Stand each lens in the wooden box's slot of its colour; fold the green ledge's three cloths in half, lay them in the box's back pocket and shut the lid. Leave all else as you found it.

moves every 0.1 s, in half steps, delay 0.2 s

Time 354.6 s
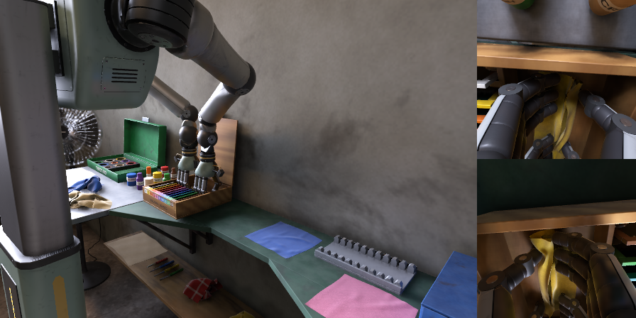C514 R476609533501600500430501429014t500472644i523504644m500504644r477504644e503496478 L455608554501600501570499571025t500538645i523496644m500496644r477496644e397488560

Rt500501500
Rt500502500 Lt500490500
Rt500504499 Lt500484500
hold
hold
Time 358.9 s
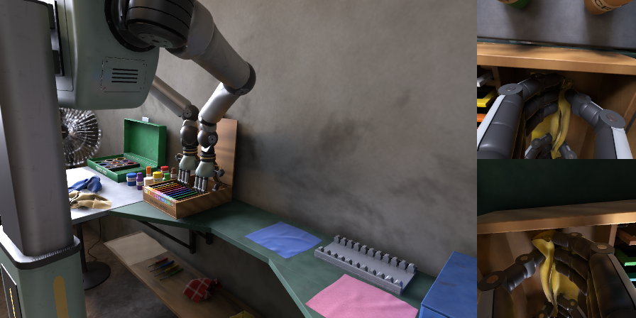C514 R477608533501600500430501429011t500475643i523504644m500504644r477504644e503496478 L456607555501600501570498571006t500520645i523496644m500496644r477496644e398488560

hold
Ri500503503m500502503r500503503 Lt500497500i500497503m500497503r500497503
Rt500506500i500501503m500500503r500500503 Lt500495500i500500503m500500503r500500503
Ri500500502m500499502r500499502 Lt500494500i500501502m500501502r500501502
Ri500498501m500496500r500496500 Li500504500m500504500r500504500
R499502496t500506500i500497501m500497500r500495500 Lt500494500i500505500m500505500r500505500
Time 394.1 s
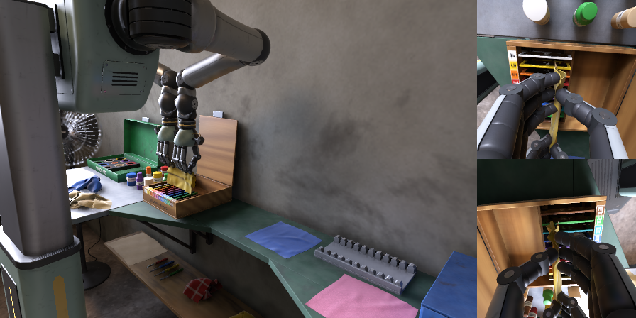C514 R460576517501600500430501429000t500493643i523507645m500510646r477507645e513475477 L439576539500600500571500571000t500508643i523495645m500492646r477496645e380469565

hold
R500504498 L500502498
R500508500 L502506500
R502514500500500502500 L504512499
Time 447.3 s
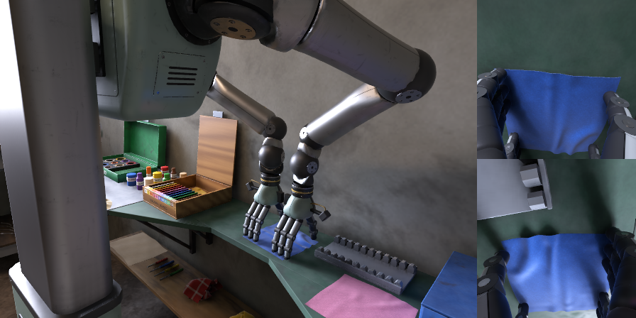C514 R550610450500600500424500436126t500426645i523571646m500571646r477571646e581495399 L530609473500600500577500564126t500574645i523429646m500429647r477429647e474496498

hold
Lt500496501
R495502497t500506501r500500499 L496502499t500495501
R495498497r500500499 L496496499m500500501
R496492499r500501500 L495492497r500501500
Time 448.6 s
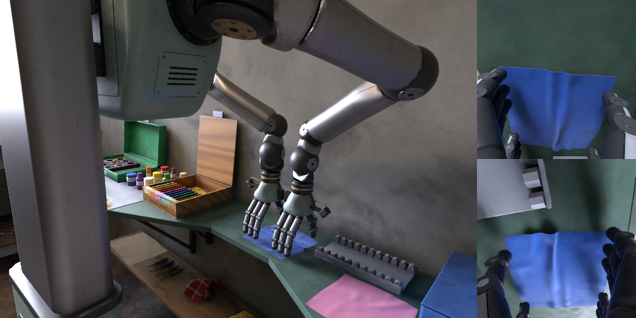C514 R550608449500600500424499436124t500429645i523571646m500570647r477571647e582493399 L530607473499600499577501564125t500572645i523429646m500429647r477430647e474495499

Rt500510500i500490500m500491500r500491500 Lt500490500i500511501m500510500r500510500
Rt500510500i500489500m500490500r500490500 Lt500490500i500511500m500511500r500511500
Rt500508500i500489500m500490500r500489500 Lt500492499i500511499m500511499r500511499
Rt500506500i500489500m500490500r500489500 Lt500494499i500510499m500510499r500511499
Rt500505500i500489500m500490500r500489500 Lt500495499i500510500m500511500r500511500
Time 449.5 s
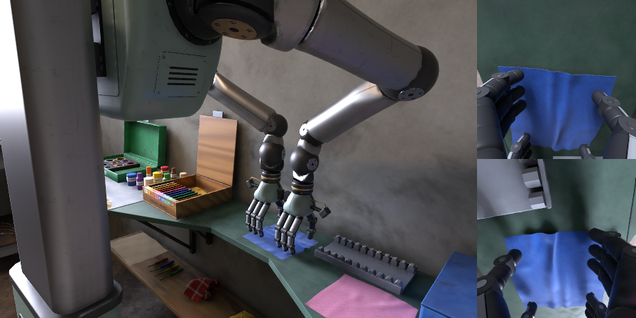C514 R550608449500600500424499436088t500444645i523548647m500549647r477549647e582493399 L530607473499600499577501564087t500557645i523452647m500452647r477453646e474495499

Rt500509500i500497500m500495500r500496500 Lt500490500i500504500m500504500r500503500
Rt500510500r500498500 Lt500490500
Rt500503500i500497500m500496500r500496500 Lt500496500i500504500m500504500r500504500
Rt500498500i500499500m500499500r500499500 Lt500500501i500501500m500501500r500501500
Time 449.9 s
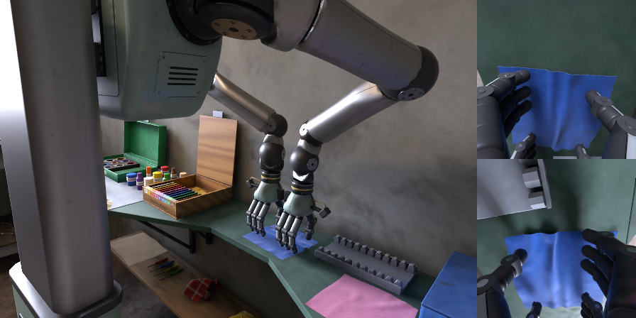C514 R550608449500600500424499436071t500453645i523540647m500541647r477540646e582493399 L530607473499600499577501564070t500547645i523459647m500459646r477460646e474495499

Rt500500499 Lt500498500
Rt500504500 Lt500495500i500502500m500502500r500502500
Rt500509499i500496500m500496500r500496500 Lt500487498i500506499m500506499r500506499
Rt500501500i500501500m500500501r500500501 Lt500498500i500499500m500499500r500499500
R496498501498500500500t500501500i500499500m500499500r500499500 L498498498i500498500m500498500
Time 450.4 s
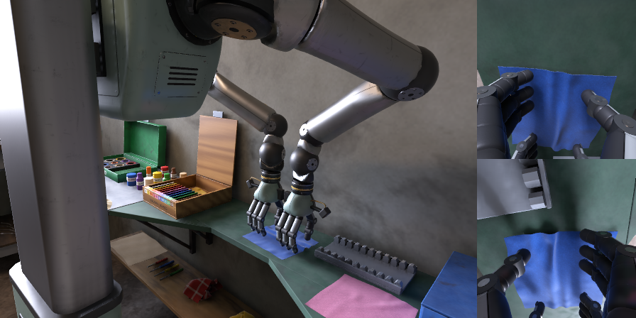C514 R550608449500600500424499436065t500456645i523538647m500538647r477538646e582493399 L530607473499600499577501564062t500542645i523462647m500462647r477462646e474495499

Ri500502500m500502500r500502500
Ri500501500
Rm500501500 L498498500
R498496500
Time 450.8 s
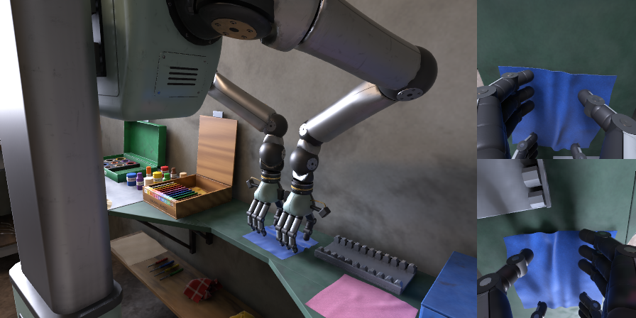C514 R550608449499600499424499436060t500460645i523537647m500537647r477537647e582494399 L530607473499600499577501564059t500539645i523462646m500462646r477462646e474495499

hold
hold
L500498500
R496498499500500502500 L500496500500498500500
hold
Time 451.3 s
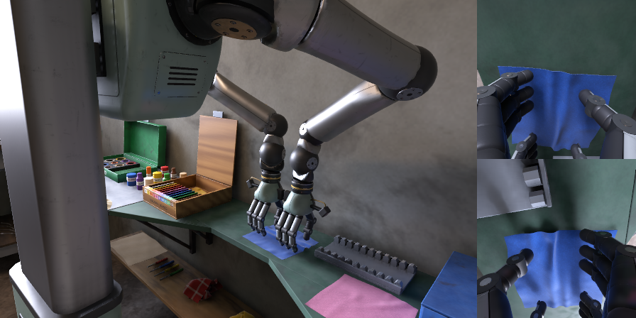C514 R550608450499600499424499436061t500460645i523538647m500538647r477538647e582493399 L530607473499600499577501564060t500539645i523462646m500462646r477462646e474495499

R498498498498500500500
hold
hold
hold
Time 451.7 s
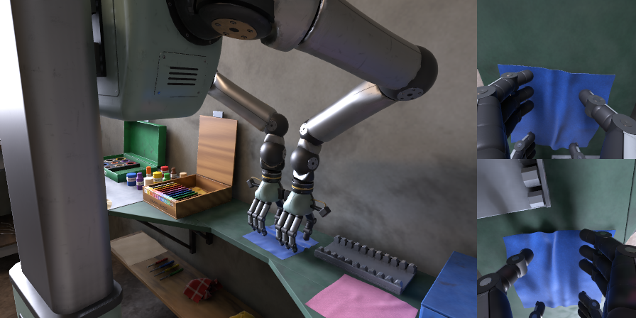C514 R549608449498600498424497436061t500460645i523538647m500538647r477538647e582493399 L530607473499600499576502565060t500539645i523462646m500462646r477462646e474495499

R498498500
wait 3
R496500499 L498500498
R495506497 L498506498
R493510495 L496510499
R493512495 L495512497
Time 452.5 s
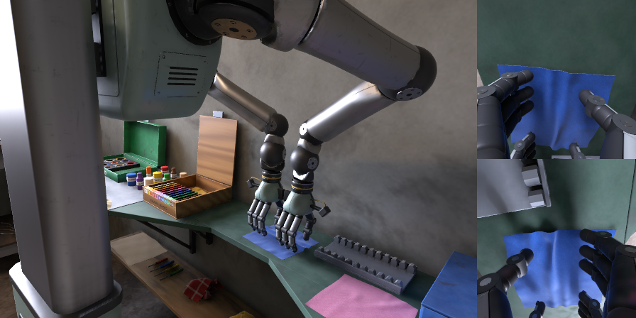C514 R549608450498600498424498436061t500460645i523538647m500538647r477538647e582493399 L530607473499600499576502565060t500539645i523462646m500462646r477462646e474495499

R493512495 L495512497
R493512495 L495512497
R493510495500500502500 L495512497500502500500
R495508497 L495508497
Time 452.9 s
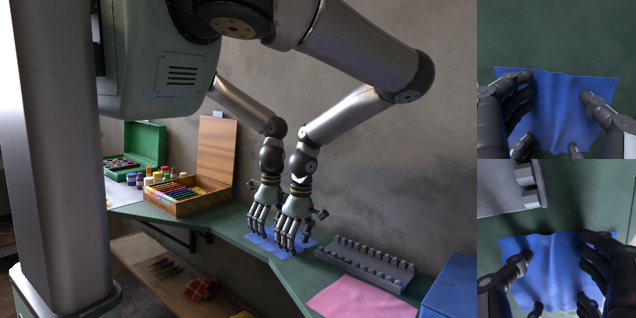C514 R549610449499600499423498436061t500459645i523538646m500538647r477538646e581495399 L530609473500600500576501565060t500540645i523462646m500462646r477462646e474496498

R496506499t500502500
Rm500502500 Li500499501m500499501
Rt500503500i500502500 L496506499r500499501
Rt500503501i500503501m500502500
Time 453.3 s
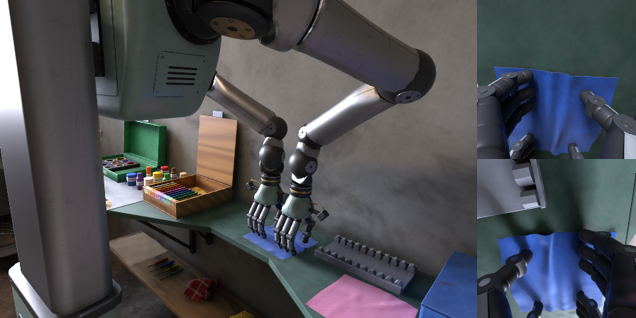C514 R548610449499600499423498436061t500459645i523537646m500537646r477538646e581495399 L530609473500600500576500565060t500540645i523462646m500462646r477462646e474496498

Lr500500501
Rt500503501 L495506497
Lm500499500
R493506497 Lm500498500
Rt500503500m500499500
Rt500504500i500497500m500496500r500497500 Lt500497500i500503500m500503500r500504500
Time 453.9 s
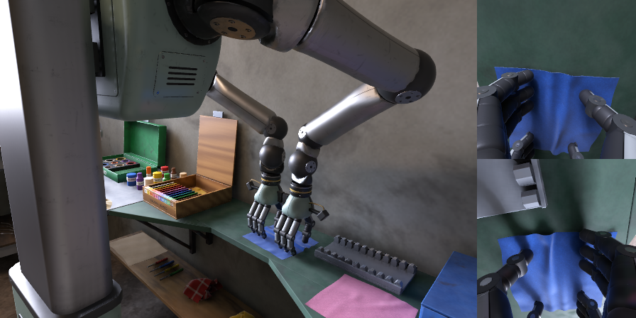C514 R549610449499600499423499436062t500459645i523538647m500539646r477538646e581495399 L530609473499600500576501565060t500540645i523462647m500462647r477462647e474496498

Rt500507500i500493500m500493500r500493500 Lt500493500i500507500m500508500r500507500
Rt500511500i500490500m500490500r500490500 Lt500489500i500510500m500511500r500510500
R495504497t500501500i500488500m500489500r500488500 Lt500491500i500512500m500512500r500512500
Ri500488500m500490500r500494500 Lt500501500i500512500m500510500r500512500
R495506497i500495500m500495500r500495500 L498506500t500490498i500505499m500505499r500505499
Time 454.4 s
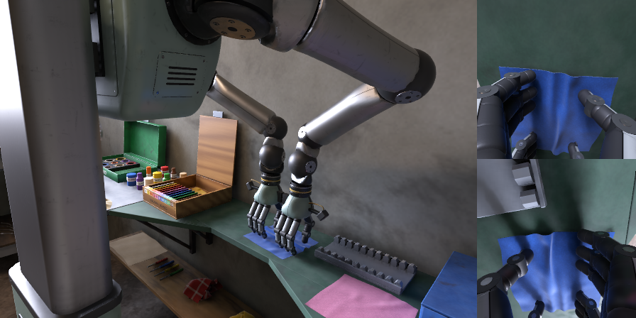C514 R548610449499600499423499436054t500461645i523534647m500532647r477531647e581495399 L530609473499600500576501565052t500537645i523466647m500468647r477466647e474496498

R498506498i500494500m500496500r500496500 L498506500t500479495i500509498m500508498r500510498
Rt500506499i500497499m500499499r500498499 Lt500470491i500512496m500511496r500514496
Rt500517497i500492498m500494498r500494498 Lt500474492i500512497m500511497r500515497
Rt500527494i500487497m500489497r500490497 Lt500482494i500511498m500510498r500515497
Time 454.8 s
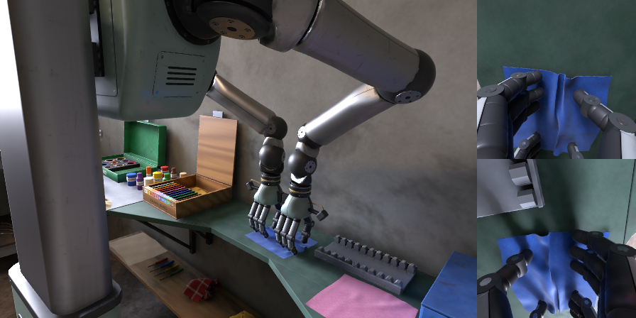C514 R548610449499600499423498436048t500459645i523529647m500524647r477525647e581495399 L530609472499600499577501564032t500527643i523475646m500477646r477471646e474496498

Rt500528493i500485496m500488497r500489497 L498502500t500493499r500509499
Rt500524493i500487497m500488497r500488497 L498504500t500501503i500503501m500503501r500506500
Rt500514496i500488498m500490498r500490498 Lt500506505m500500502r500503501
Rt500504500i500493500m500494500r500493500 Lt500507505i500499502r500501502
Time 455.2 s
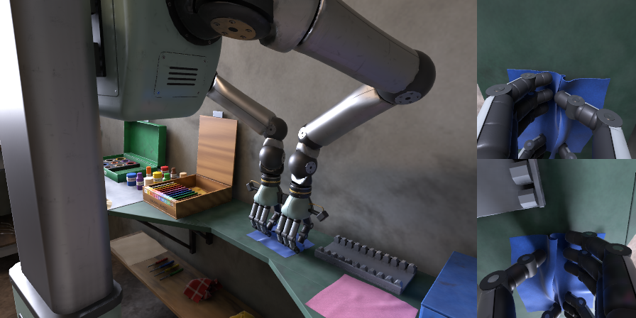C514 R548610449498600499423498436016t500481640i523518644m500514644r477515644e581495399 L530610472499600499577501564000t500506637i523486643m500488643r477484644e474497498

Rt500497504i500497502m500498502r500497502 Lt500507504m500498502
Rt500493504i500500502r500500502
Rt500493504m500501502r500501502 Lt500504502
Ri500500502 Lt500504502i500499501
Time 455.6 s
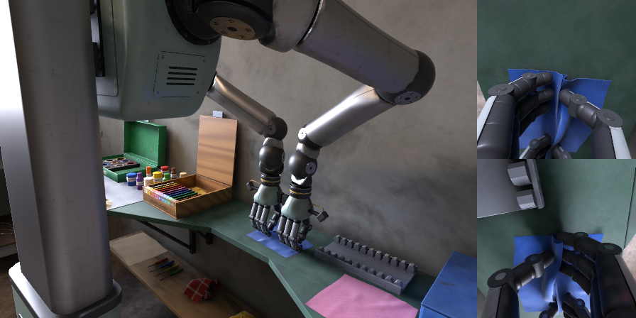C514 R548610448498600499424498436003t500487640i523510644m500508644r477508644e581495399 L530609472499600499577501564007t500513642i523486645m500488645r477484645e474497498

Rt500495503i500501502m500501502 Lt500505502
Rr500501501 Lr500500501
Rt500496502 Lm500498501
Rr500500501 Li500498501
R500500500t500499500i500500501m500499500r500498500
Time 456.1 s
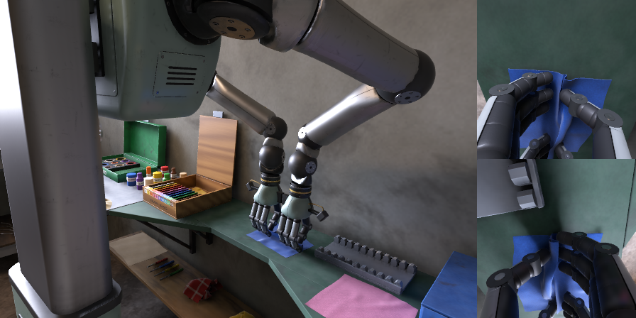C514 R548610448498600499424498436007t500483643i523509645m500507646r477509646e581495399 L530609472499600499577501564008t500514643i523486645m500488645r477484646e474496498

Rt500502500i500498500m500498500r500496500 Lt500505502
R500502500t500504499i500497499m500497499r500496499
Rm500497499
Rt500504499i500496499m500497499r500497499
hold
Rm500498500
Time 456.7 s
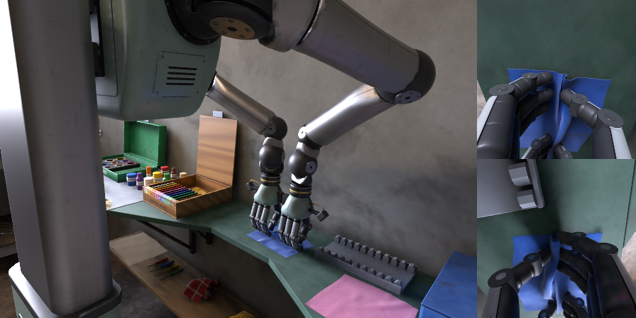C514 R548610448498600499423498436003t500485643i523509645m500505645r477505645e581495399 L530609472499600499577501564008t500514643i523486645m500488645r477484646e474496498

Rt500502500i500497500
Rr500499500
Ri500497500m500498500
Rt500503499r500499500
R500502500i500496499m500497499r500498500
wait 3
Rt500503499i500498500 L498498500t500505502i500497501m500497501r500499501
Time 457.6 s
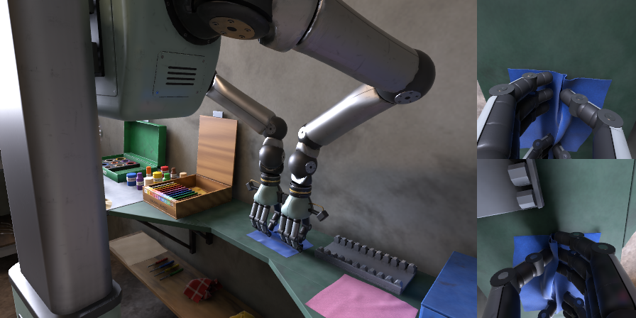C514 R548610448498600498423498436000t500487643i523506645m500503645r477502645e581495399 L530609472499600499577501564008t500514643i523486645m500488645r477484646e474496498

L498496500t500511503i500491502m500490502r500493502
L500494500t500519501i500482501m500481501r500483501
Rt500503499m500496499 L500488500t500523500i500480500m500477500r500481500
L500486502t500519500i500483500r500483500
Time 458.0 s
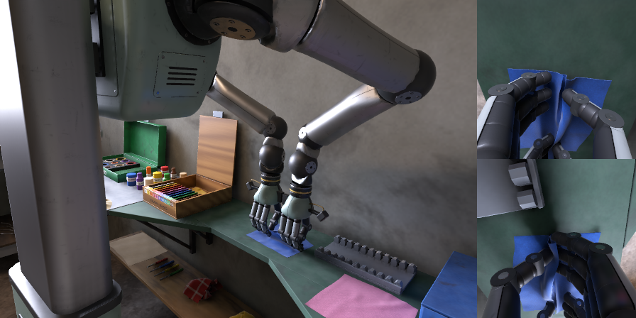C514 R548610448498600499424497436000t500487643i523503645m500504645r477501645e581495399 L530609473499600499577501564014t500517644i523483646m500485646r477483647e474496498

L500486502t500511500
L500490502r500495500
L501494504m500498500
Rr500499500 L498496502
